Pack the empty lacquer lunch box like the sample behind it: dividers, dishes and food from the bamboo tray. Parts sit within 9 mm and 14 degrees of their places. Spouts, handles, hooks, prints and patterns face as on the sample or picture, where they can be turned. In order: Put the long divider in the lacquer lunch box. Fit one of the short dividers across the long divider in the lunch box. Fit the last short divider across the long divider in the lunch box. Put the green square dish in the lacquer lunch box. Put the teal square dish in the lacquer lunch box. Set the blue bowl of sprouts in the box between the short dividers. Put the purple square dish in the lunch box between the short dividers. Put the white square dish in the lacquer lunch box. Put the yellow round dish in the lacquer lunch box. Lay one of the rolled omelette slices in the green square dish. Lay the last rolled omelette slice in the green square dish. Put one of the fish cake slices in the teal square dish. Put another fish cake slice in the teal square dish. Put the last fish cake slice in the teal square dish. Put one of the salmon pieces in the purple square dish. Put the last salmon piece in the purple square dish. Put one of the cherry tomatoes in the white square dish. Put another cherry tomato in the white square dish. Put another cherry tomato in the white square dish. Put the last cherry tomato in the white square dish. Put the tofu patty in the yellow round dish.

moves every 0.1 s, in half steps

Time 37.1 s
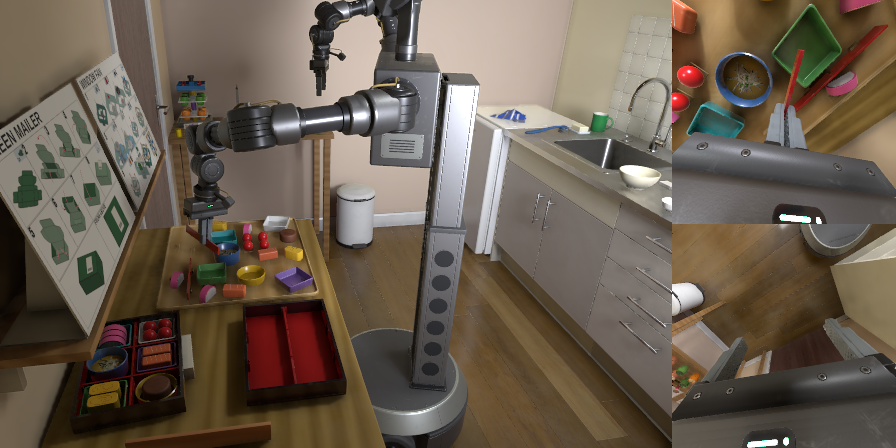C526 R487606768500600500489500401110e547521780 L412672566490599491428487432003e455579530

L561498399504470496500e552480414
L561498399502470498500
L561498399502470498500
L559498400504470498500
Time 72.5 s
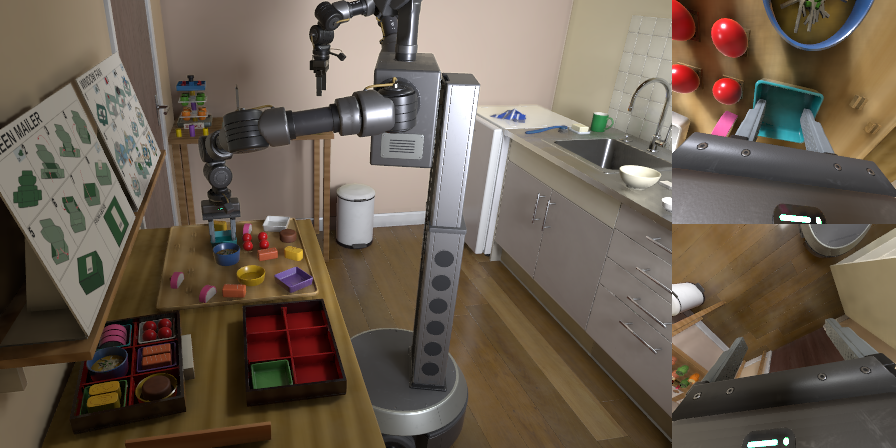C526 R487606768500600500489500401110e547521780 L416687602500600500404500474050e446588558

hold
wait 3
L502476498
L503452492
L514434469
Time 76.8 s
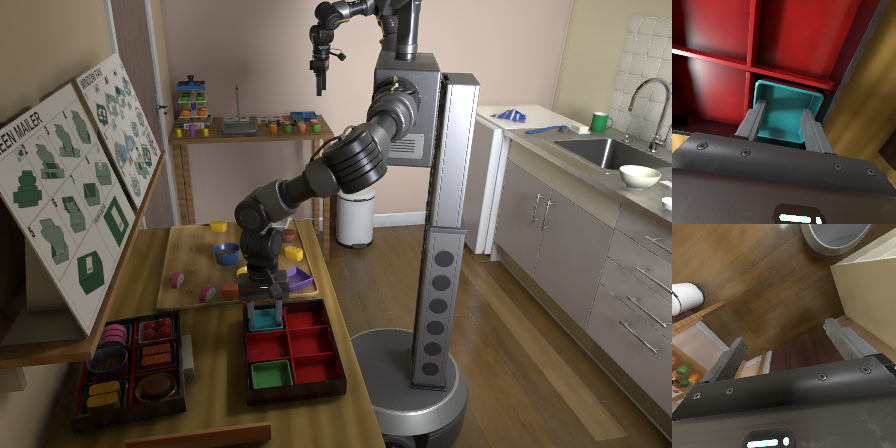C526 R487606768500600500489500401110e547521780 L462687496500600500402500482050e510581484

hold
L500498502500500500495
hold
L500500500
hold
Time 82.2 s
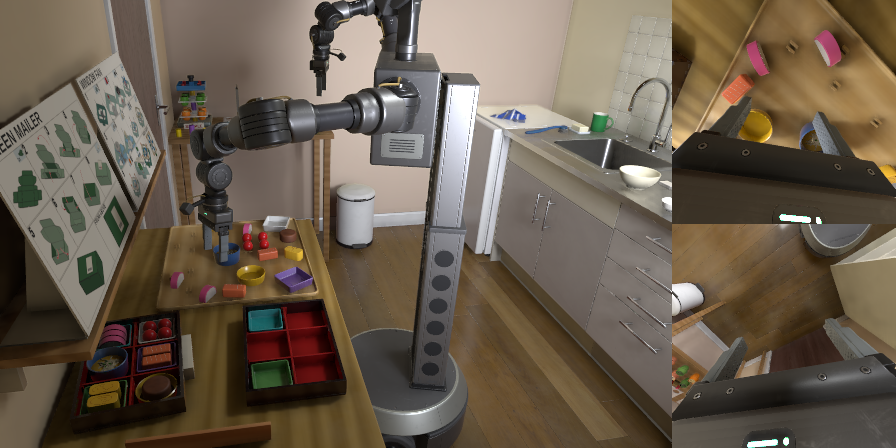C526 R487606768500600500489500401110e547521780 L423670550497599489441507580087e464573517

L506514616520500493500e467514540
L505512606518500495500
L505510594512500497500
L503510568506502498500
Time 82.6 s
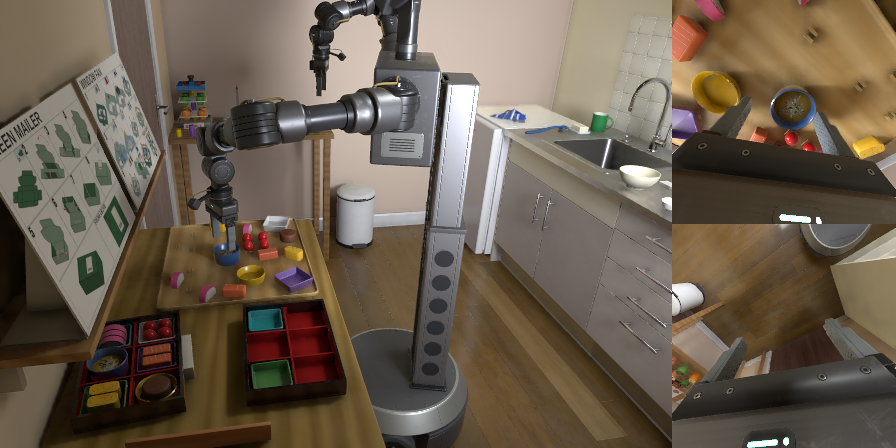C526 R487606768500600500489500401110e546520780 L424672571500600499441501581087e457576526

L501508544504502500500
L501506520502500500500
hold
hold
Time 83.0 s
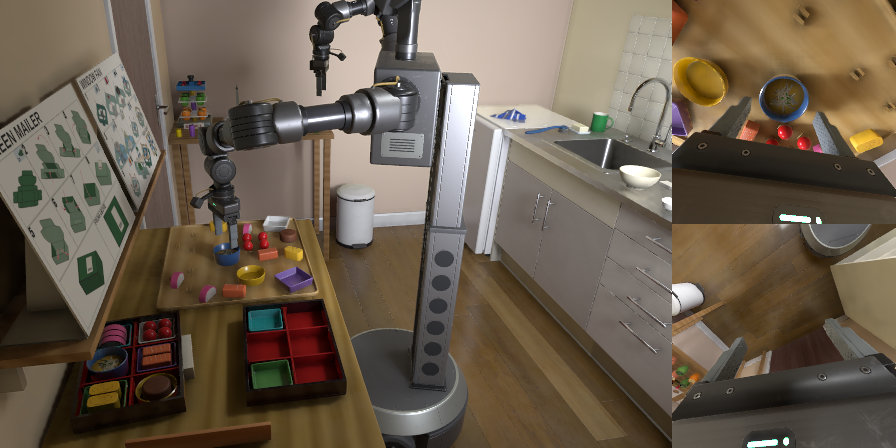C526 R487606768500600500489500401110e546520780 L425673575500600500441500581087e455578530

hold
hold
hold
L500508500500514500500
L500516498500528500500
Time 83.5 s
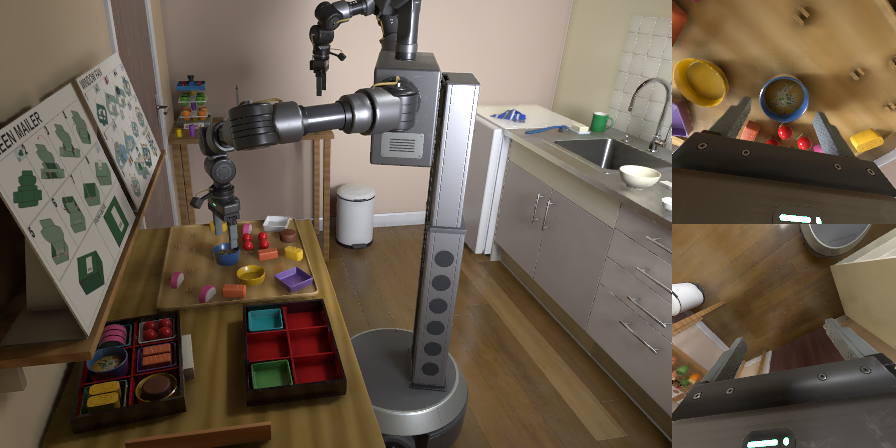C526 R487606768500600500489500401110e546520780 L425673575500600500444500583087e456578530

L500520498500536500500
L498518498500538500500
L498516500500538500500
L500518500500536500500
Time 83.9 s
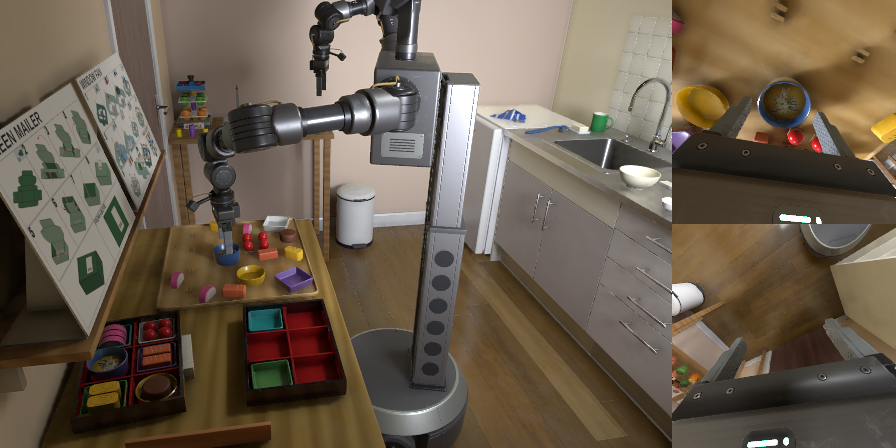C526 R487606768500600500489500401110e546520780 L424677574500600500464500593087e455579531

L502522500500526500500
L500526500500514500500
L500522500e496508506
L500514500e500502502
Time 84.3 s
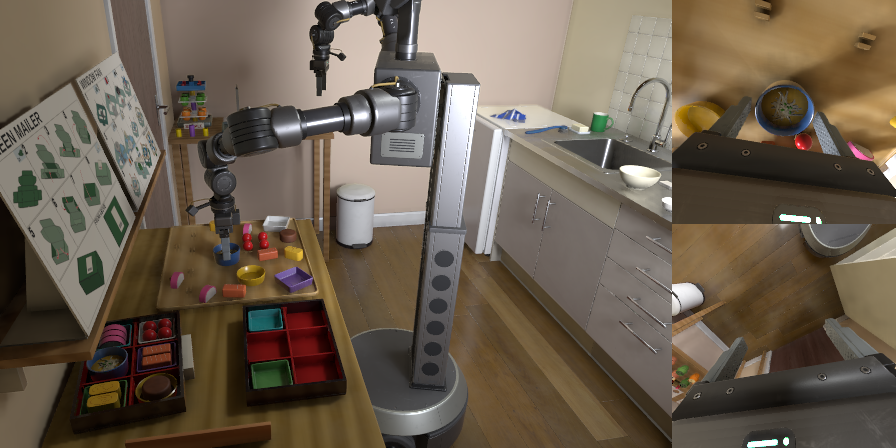C526 R487606768500600500489500401110e547521780 L424682574500600500479500598087e454582532

L500506500
hold
hold
hold
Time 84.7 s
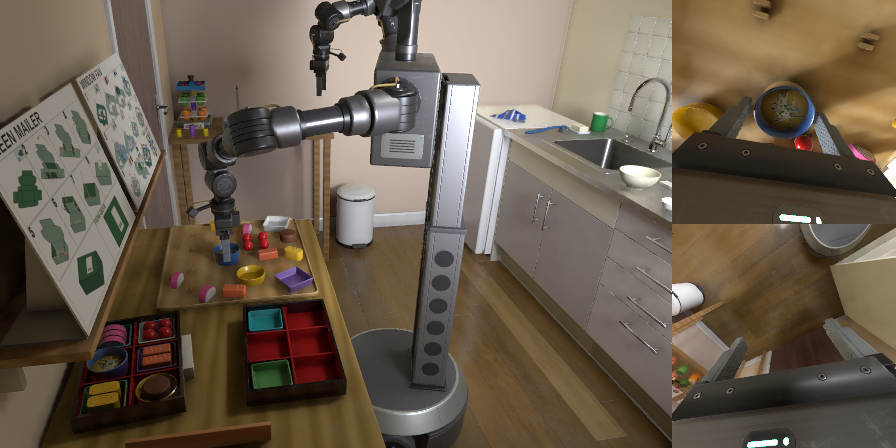C526 R487606768500600500489500401110e547521780 L424683574500600500479500598087e454582532

L500500500500500500496
hold
L502500500500500500496
L502500500500500500496
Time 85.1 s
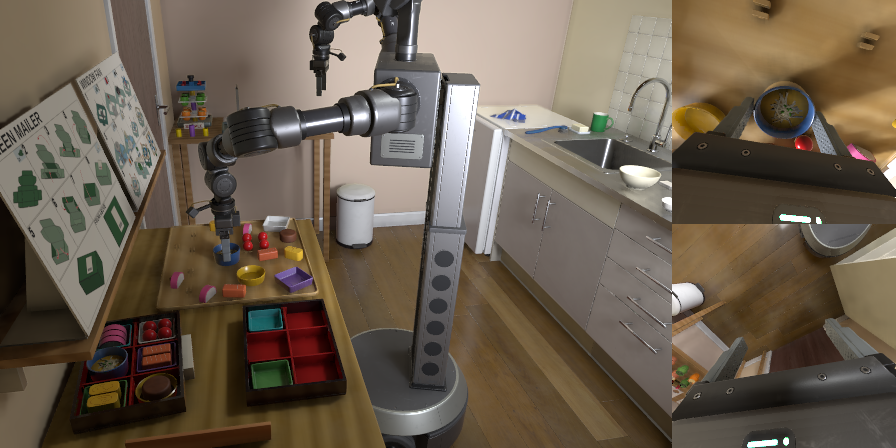C526 R487606768500600500489500401110e547521780 L424683575500600500479500598079e454582532

L500500500500500500496
L500500500500500500496
L500500500500500500496
hold
hold
L500500500500500500496
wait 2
L502476498
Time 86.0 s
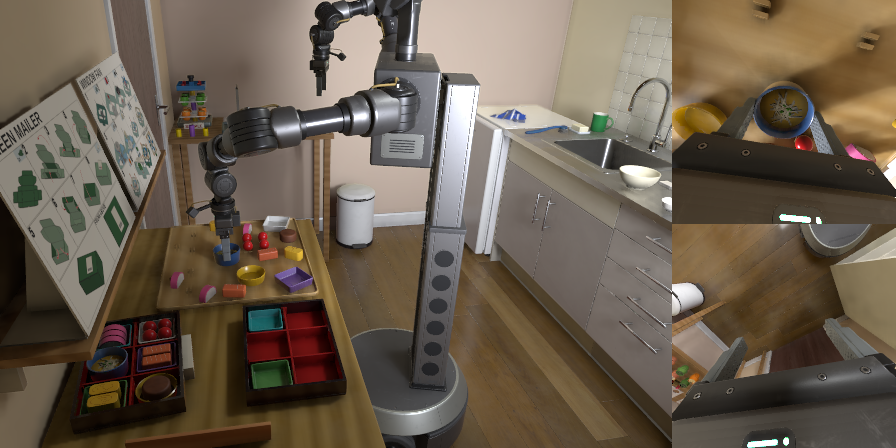C526 R487606768500600500489500401110e547521780 L424683574500600500479500598076e454582532

L503450492
L514430465500498502500
L530430436500494500500
L542448407500486500500
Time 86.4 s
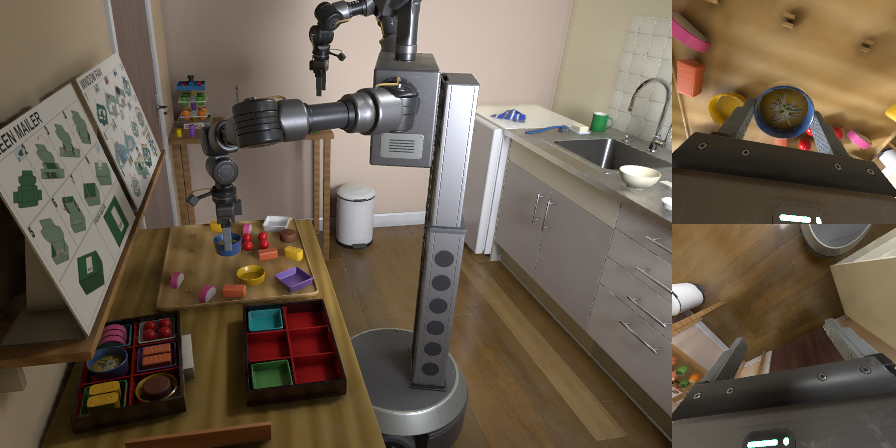C526 R487607768500600500489500401110e547521780 L428670566500600500477500597076e459575524

L545470395500480500500e568480411
L546488386500474500500e574488415
L546494388500472498500
L548496388500472498500
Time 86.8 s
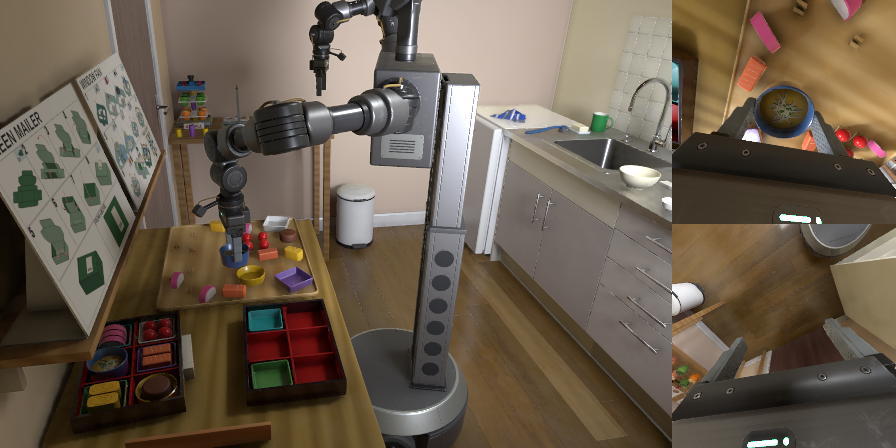C526 R487606768500600500489500401110e547521780 L437667543500600500459500591076e474572506

L548496388500472500500
L548498388500472500500
L548500388500474500500
L546502388500472500500
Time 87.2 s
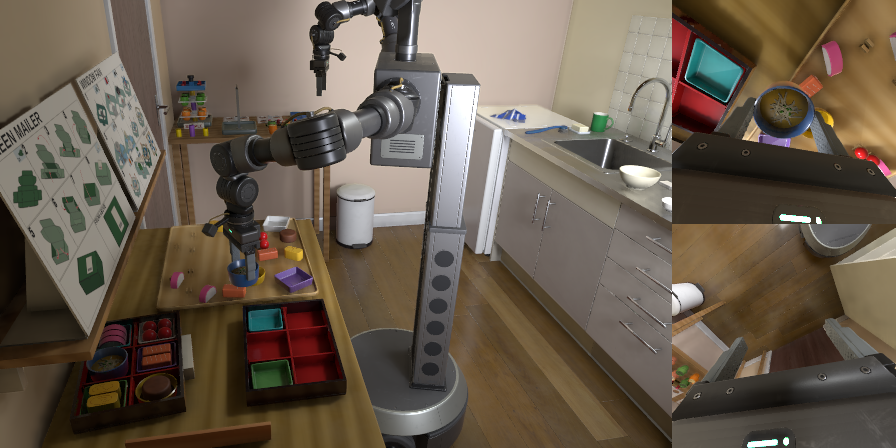C526 R487606768500600500489500401110e547521780 L446667523500600500445500583076e492574492

L546502390498472500500
L546502388498472500500
L548504388500472500500
L548506388500472500500
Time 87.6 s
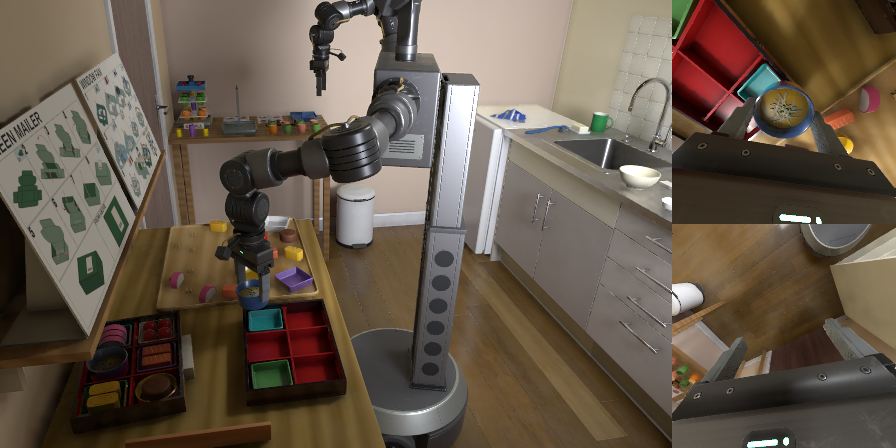C526 R487606768500600500489500401110e547521780 L456668498500600501428499569076e509577485

L546508388498474500500
L543510397498478500500
L540510409500482500500
L529506432500488500500
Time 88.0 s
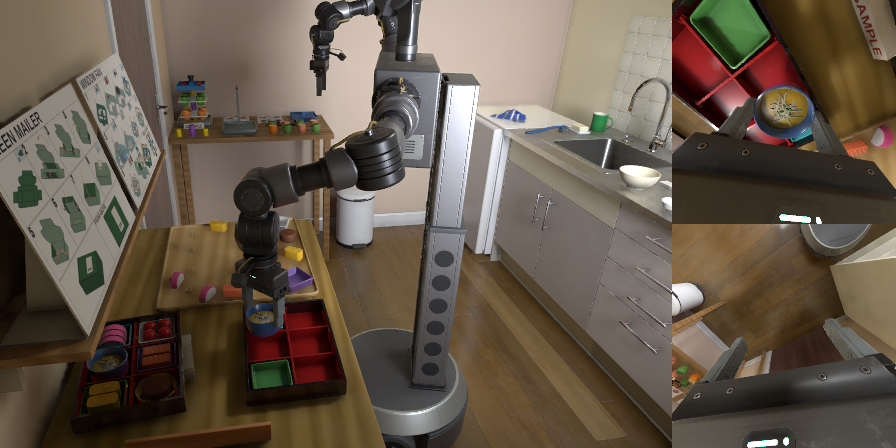C526 R487606767500600500489500401110e547521780 L464670479500600501419500558076e520579482

L519502453
L508500477
hold
hold
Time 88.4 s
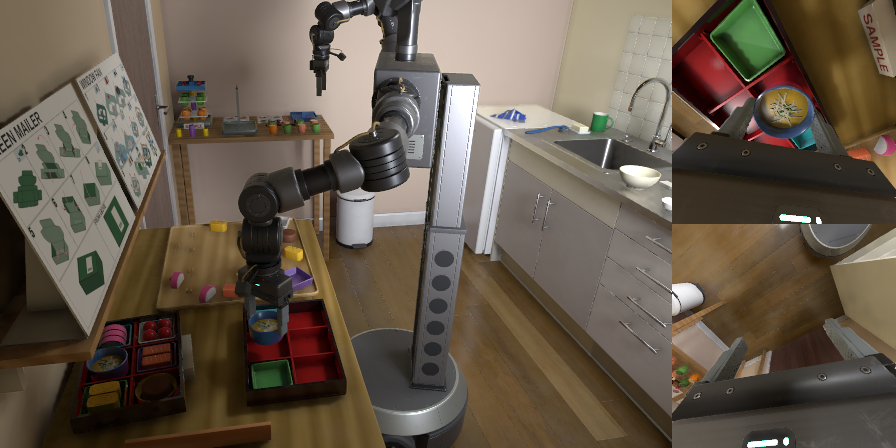C526 R487606768500600500489500401110e547521780 L466670473500600500417500556076e522579481

hold
hold
L500516500
L500532500
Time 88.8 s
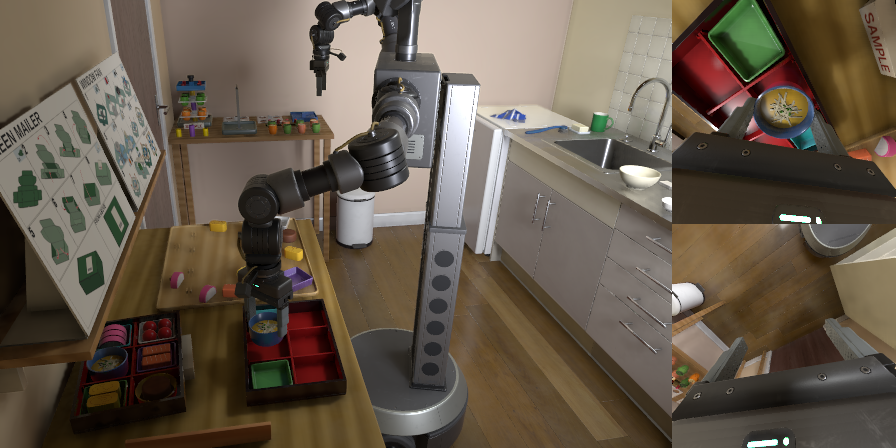C526 R487606768500600500489500401110e547521780 L466672473500600500417500556076e521579482

L500542500
L500542500
L500536500
L502526502
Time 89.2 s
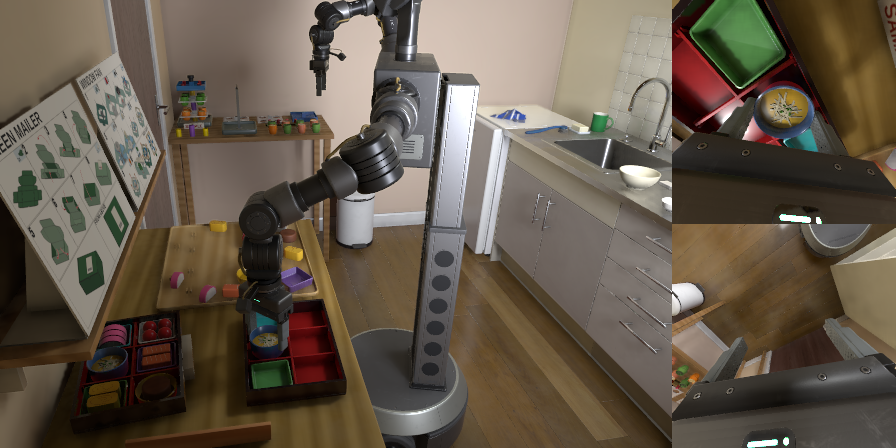C526 R487606768500600500489500401110e547521780 L466681473500600500418500557076e518580482

L500516502
L500510502
L500504500
L500502500500498500510
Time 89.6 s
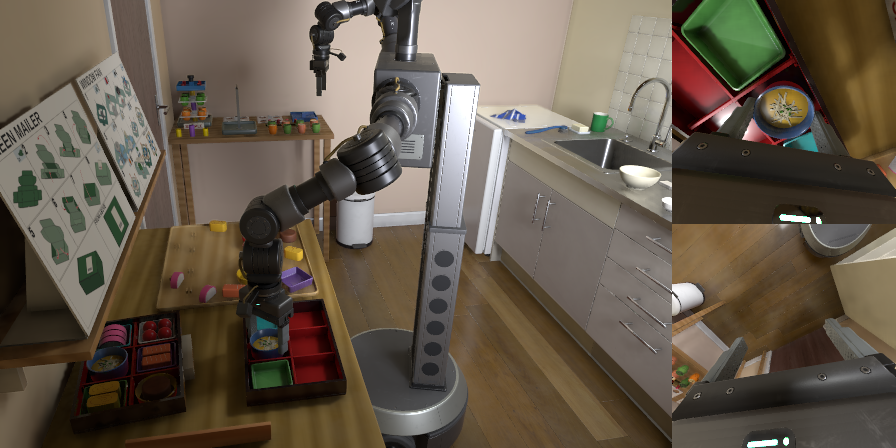C526 R487606768500600500489500401110e547521780 L466683473500600500417500556076e517581482

L500502500500498500507
L500502500500500500500
hold
hold
hold
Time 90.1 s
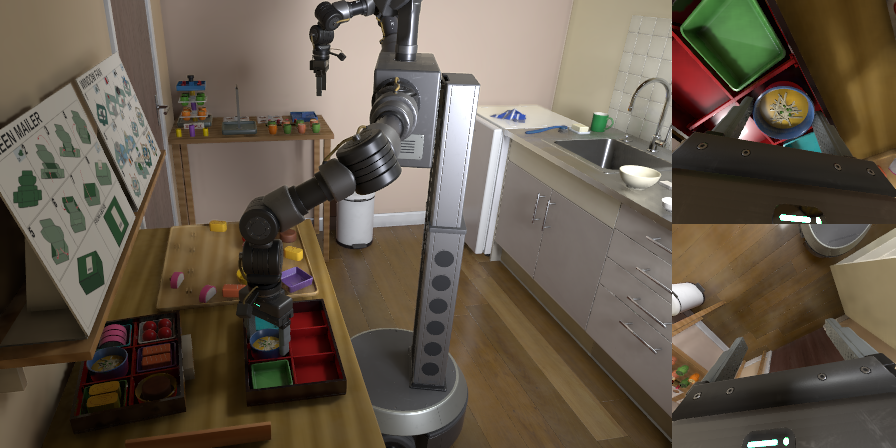C526 R487606768500600500489500401110e547521780 L466683473500600500417500556083e517581483

L502476504
L503454514
L507448548500504500500
L510458586500508500500
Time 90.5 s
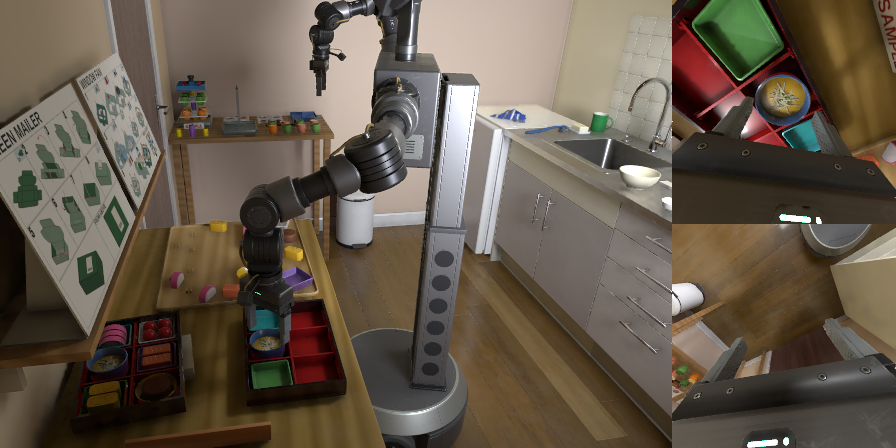C526 R487606767500600500489500401110e547521780 L466676477500600500418500557083e521580482

L512474607500510500500
L512486615500512498461
L512498617500514498500
L512502617502516500500
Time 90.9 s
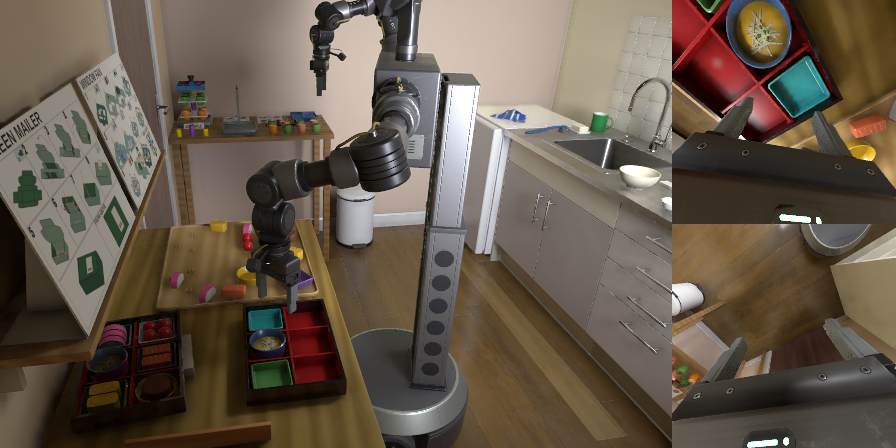C526 R487606768500600500489500401110e547521780 L469672499500600499423500564077e521579482

L514506617502514500500
L514506619502514500500e439496512
L512510619502514500500e423494519
L512512615502514500500
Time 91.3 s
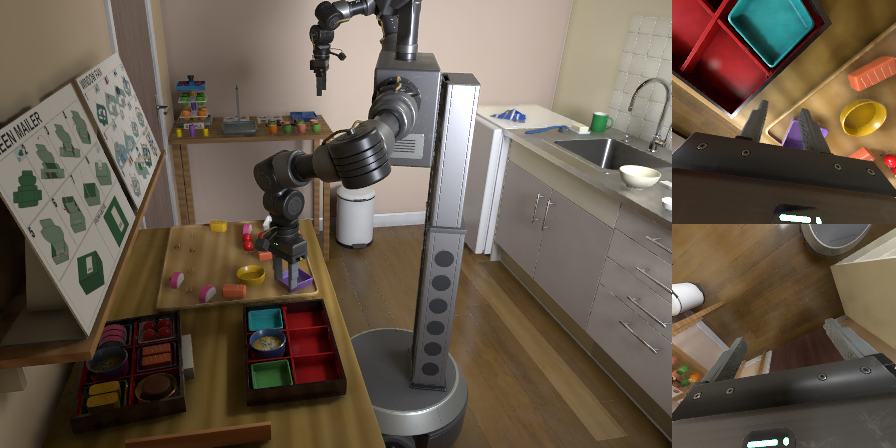C526 R487606768500600500489500401110e547520780 L472673520500600500429500570044e510579484

L513514605500514498500
L511514593500512498500
L509512570
L505510548502502500500
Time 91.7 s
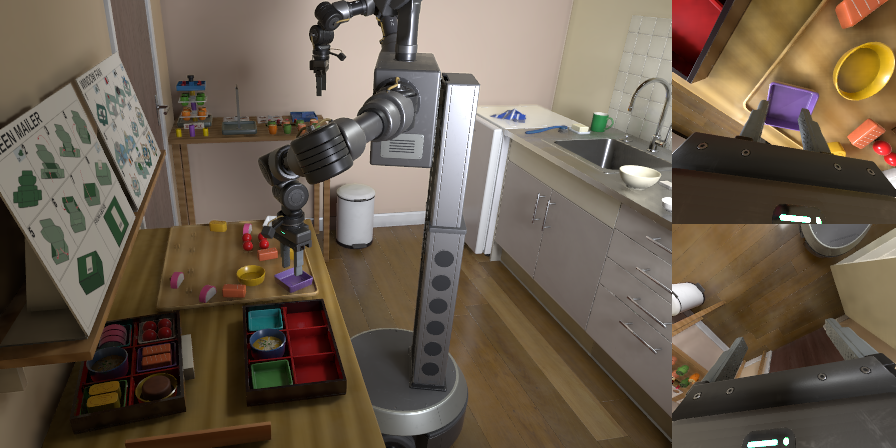C526 R487606768500600500489500401110e547521780 L474676542500600499435501576044e493580492

L504504524
hold
hold
hold
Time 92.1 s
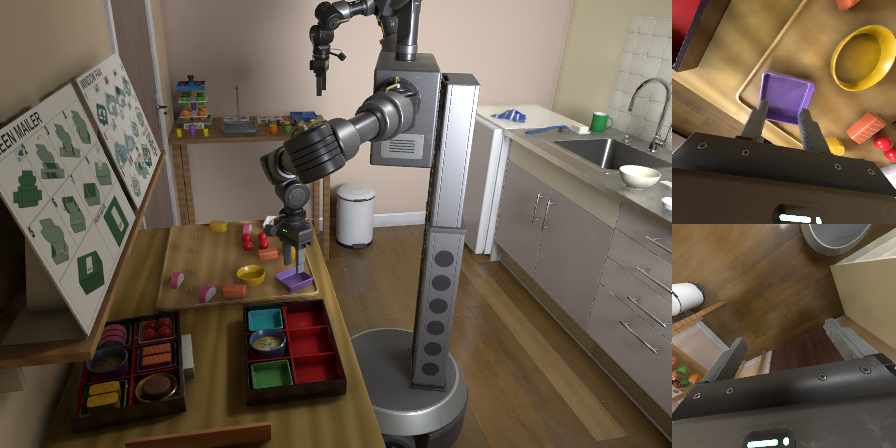C526 R487606768500600500489500401110e547521780 L475677545500600500435500576044e491581493

hold
L498520498
L498540498
L500546498500498500500e488514507
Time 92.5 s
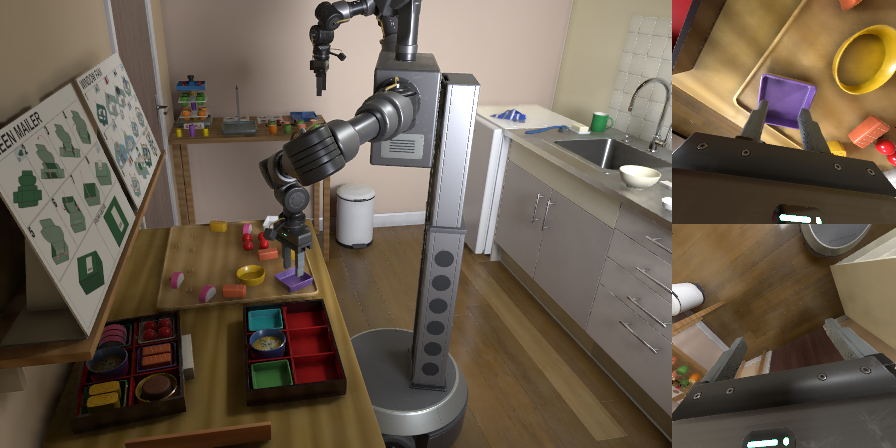C526 R487606768500600500489500401110e547521780 L475681545500600500435500576044e490583494

L500538498e490510507
L500524500e494508504
L502514500e498510504
L500504500
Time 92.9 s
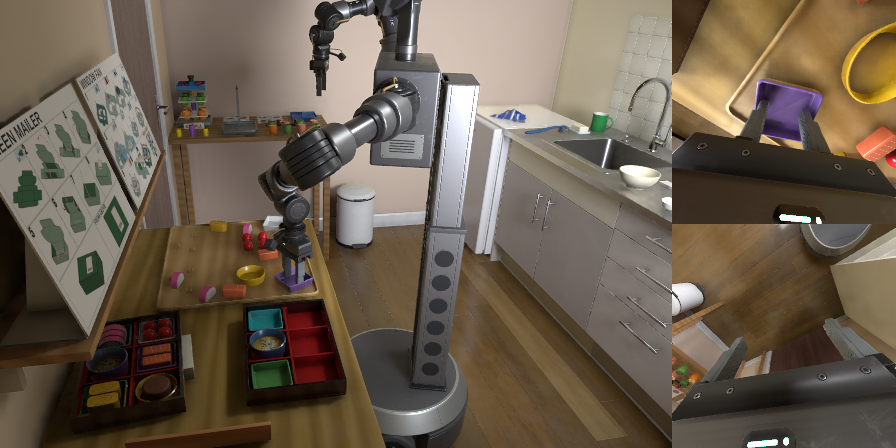C526 R487606768500600500489500401110e547521780 L475687545500600500435500576044e489584495

L500502500500500500509
L500502500
hold
hold
hold
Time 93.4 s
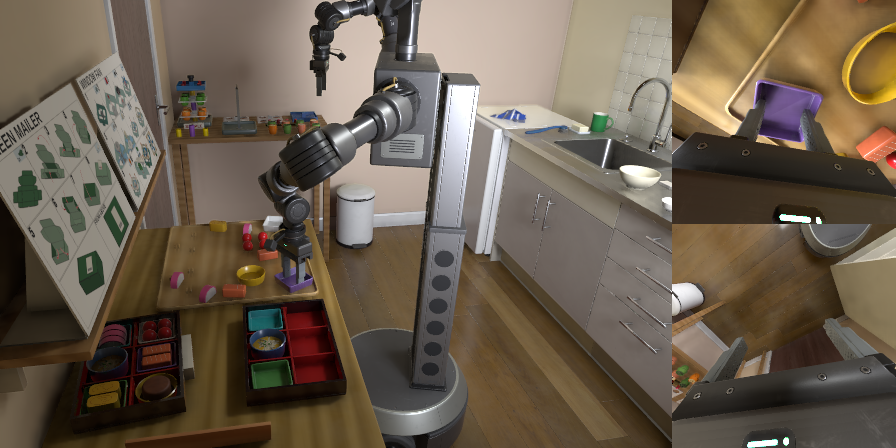C526 R487606768500600500489500401110e547521780 L475687545500600500435500576050e489585495

hold
L500476498
L501452492
L502432466500504500500
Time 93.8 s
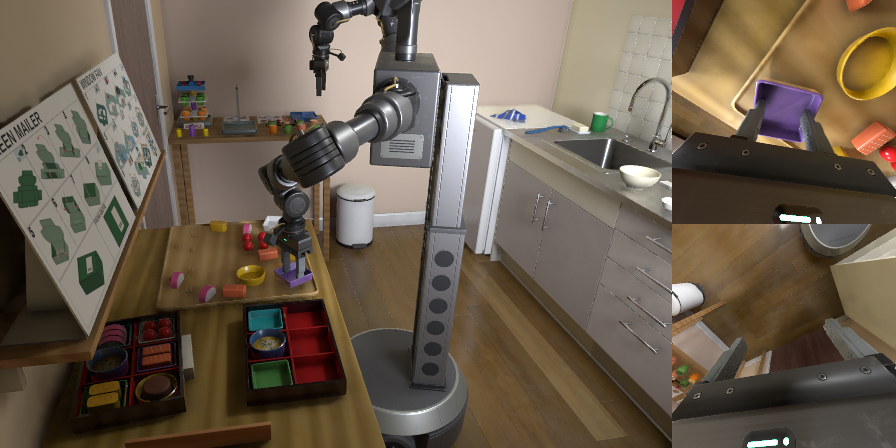C526 R487606768500600500489500401110e547521780 L475681543500600500435500576050e490583494

L507430435500508500500
L511446405500516500500
L512470391500524500500
L512490383500528500500
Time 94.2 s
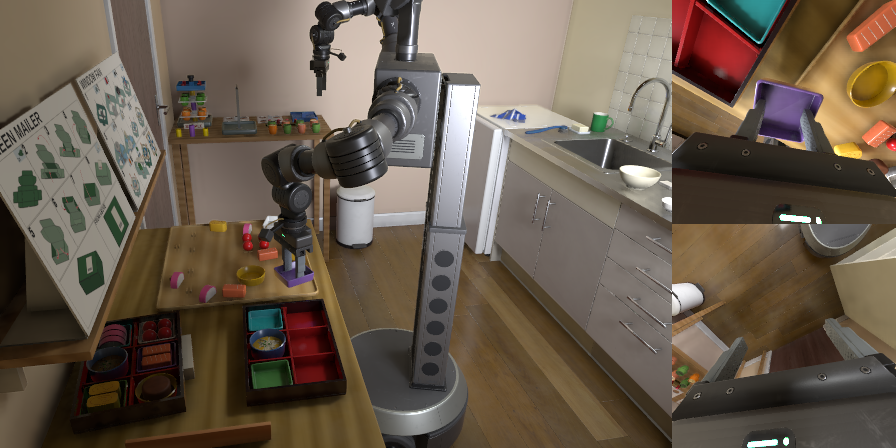C526 R488606768500600500489500401110e547521780 L476671524500600500445500584050e511579484

L510496381500530500500
L512500381498530500500
L516500385498530500500
L522504384498530500500e568514497
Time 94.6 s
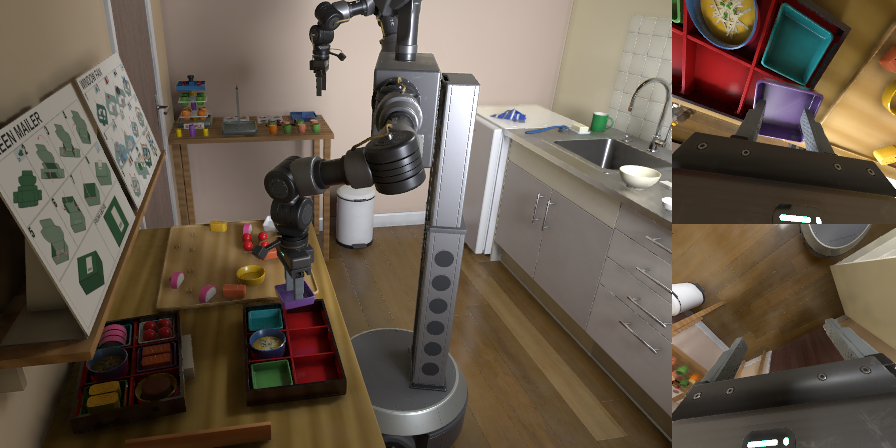C526 R487606768500600500489500401110e547521780 L479671501500600500463500593050e529580480

L530508388498528500500e562506496
L537510399500526500500
L542512413498522500500
L536510439498514502500
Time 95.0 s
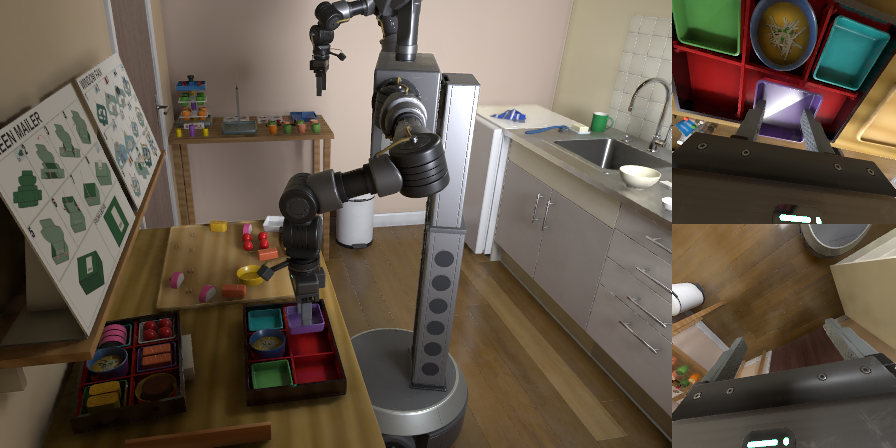C526 R487606767500600500489500401110e547521780 L485673483500600501478499598050e541581480

L529508462498508500500
L515504485
L506502494
hold
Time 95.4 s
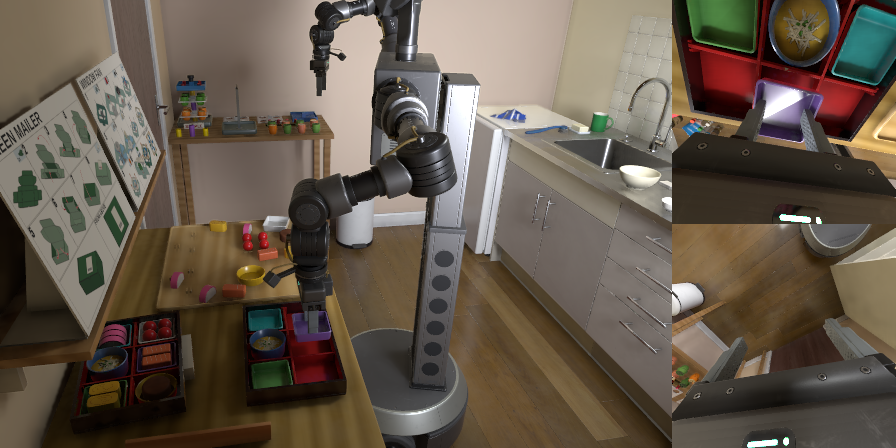C526 R487606768500600500489500401110e547521780 L489675477500600500482500598050e544581480

hold
hold
L500514502
L500530502
L500542500
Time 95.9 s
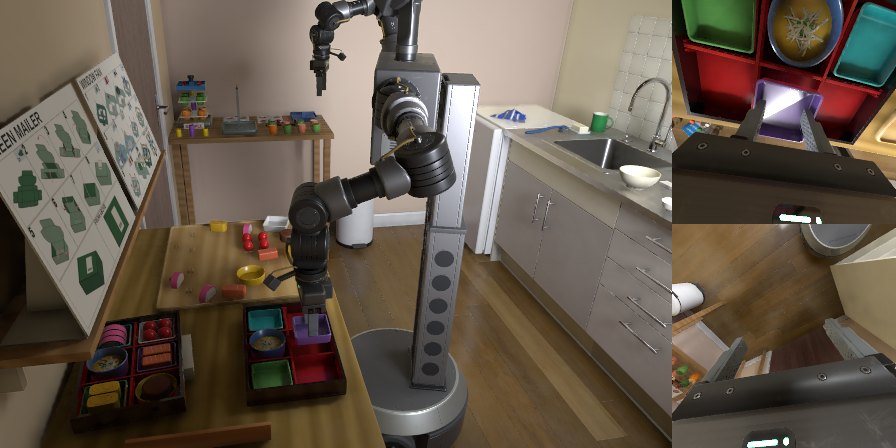C526 R487606768500600500489500401110e547521780 L489676478500600500481500598050e543581480

L498542500
L500536500
L500526500
L502516500
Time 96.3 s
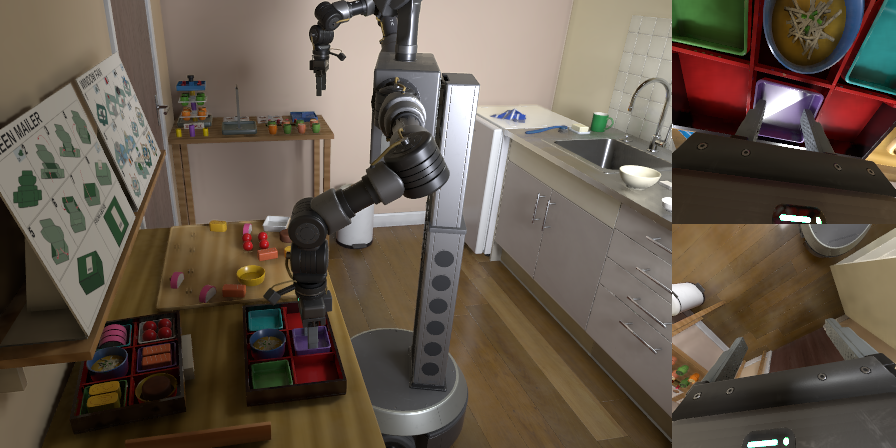C526 R487606768500600500489500401110e547521780 L489685477500600500481500598050e539581480

L500510502
L500506500
hold
hold
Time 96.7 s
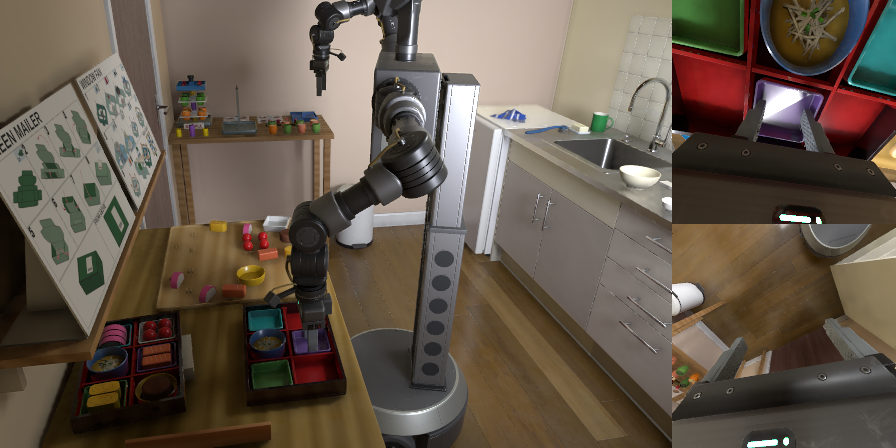C526 R487606768500600500489500401110e547521780 L489687478500600500481500598050e538581480

hold
L500500500500500500495
hold
L500502500500500500495
hold
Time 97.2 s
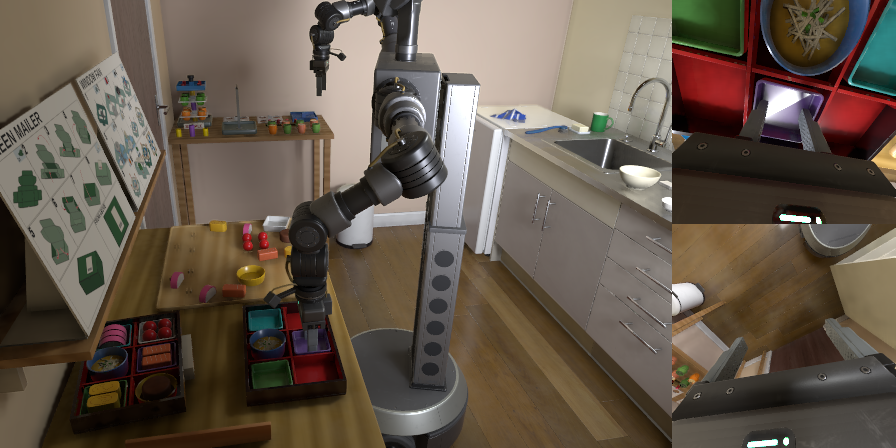C526 R487606768500600500489500401110e547521780 L489687477500600500481500598044e538581480

hold
hold
L500474502
L499450508
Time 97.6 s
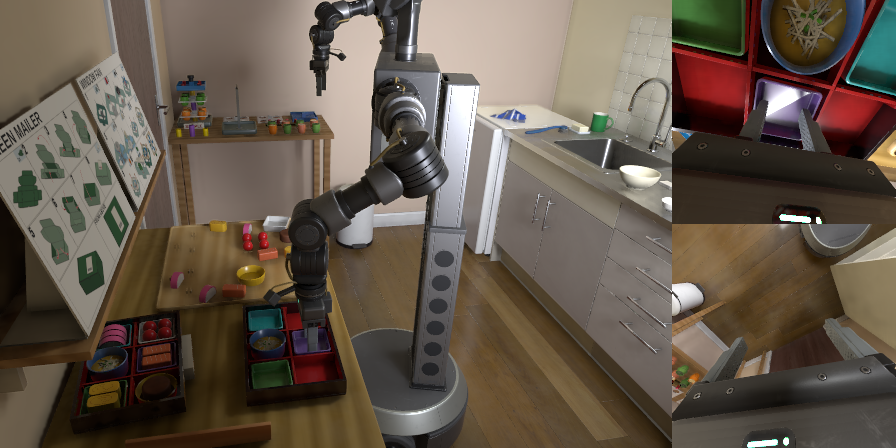C526 R487606768500600500489500401110e547521780 L489684478500600500481500598044e539581480

L491436539e528502502
L483442575
L475458602500504500500
L472480612
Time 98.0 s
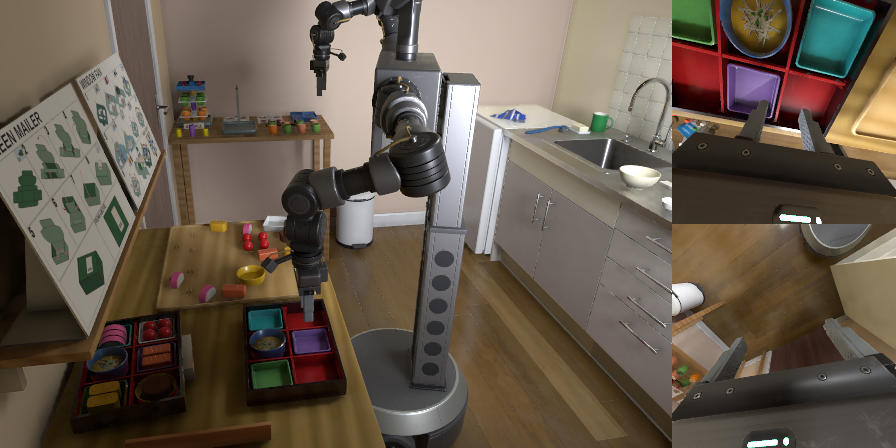C526 R488606768500600500489500401110e547520780 L486674493500600500483500599044e540581480

L470492616500506500500
L470496616500506500500
L470496616502508500500
L470496616502508500500
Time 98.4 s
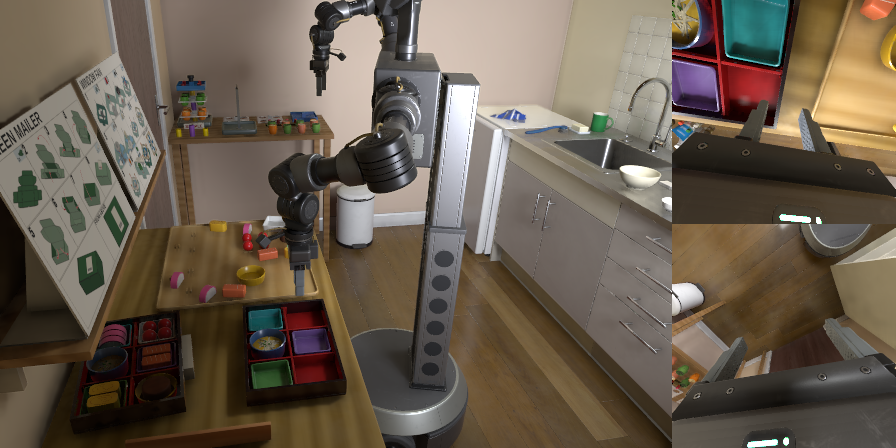C526 R487606768500600500489500401110e547520780 L480673517500600500487500599044e525580481

L468498617502508500500
L466498617500506500500
Re500500498 L464498617500506498500e363496552
L464498615502506500500e366492564
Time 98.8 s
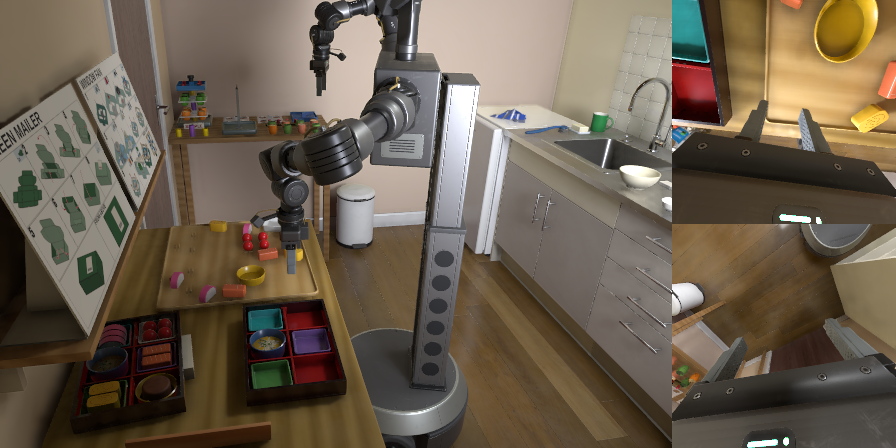C526 R487606768500600500489500401110e547520780 L473672540500600499492501600044e499580489

L464498613502506500500
L466500615500508500500
L464500617500508500500
L464500615500508500500
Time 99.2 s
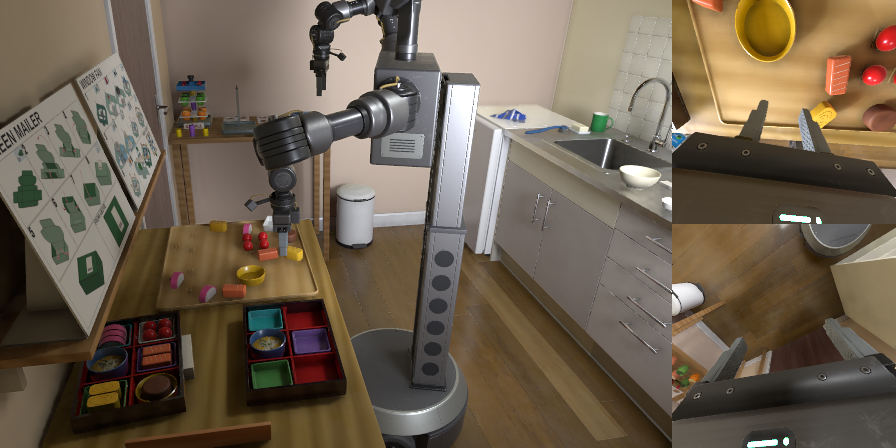C526 R487606768500600500489500401110e547520780 L466672564500600499497501600044e473579506

L464500615502506500500e405496607
L464500613502506500500
Re500500498 L466500615502506500500e424488620
L470502614500508500500e433484623
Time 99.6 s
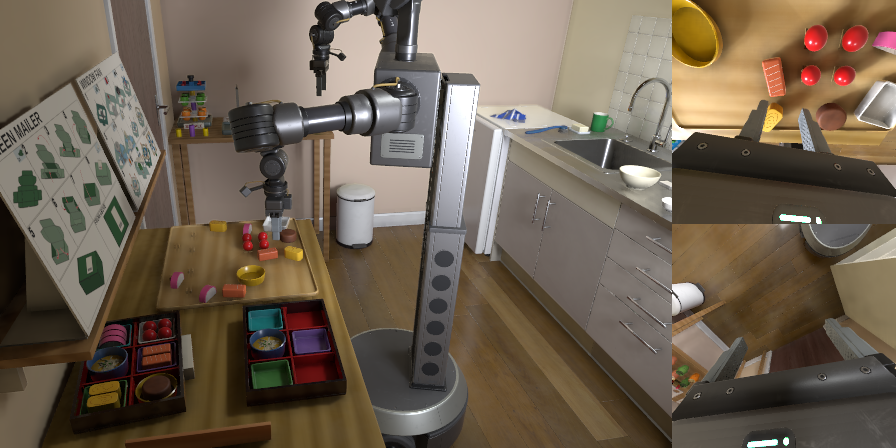C526 R487606768500600500489500401110e547520780 L459673587500600500502500600044e456578529

L474504614500508500500e445490624
L476506618500506500500e456504621
L482510618500506500500e466512619
L486510617502506502500e476510616
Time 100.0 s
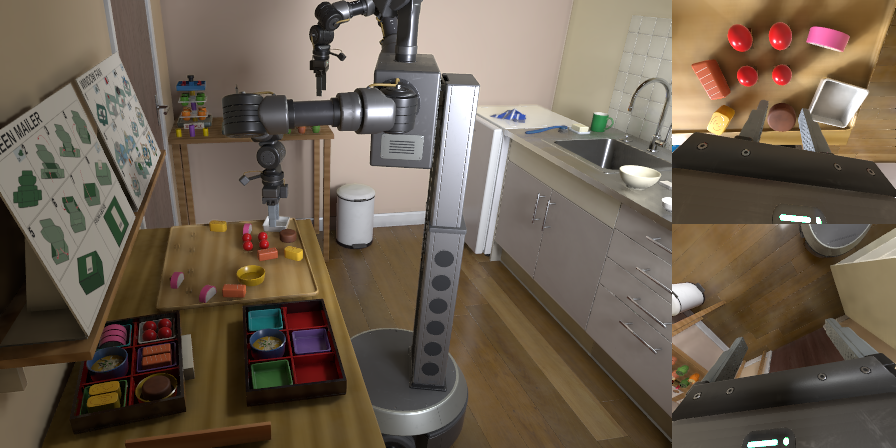C526 R487607768500600500489500401110e547521780 L455674611500600499506501600044e446578555

Re498502506 L492512609502506502500
L497512598
L503514574500502500500
L500506550
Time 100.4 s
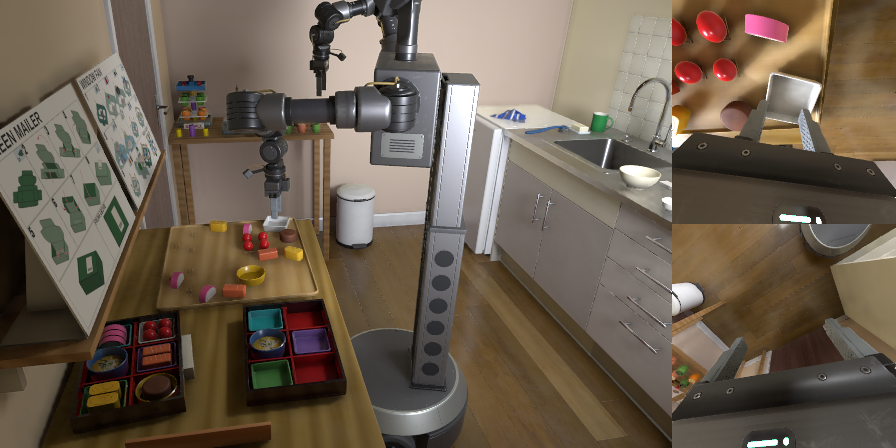C526 R487607768500600500489500401110e547521780 L455677629500600500509500600044e444581574

L500504524
hold
hold
hold
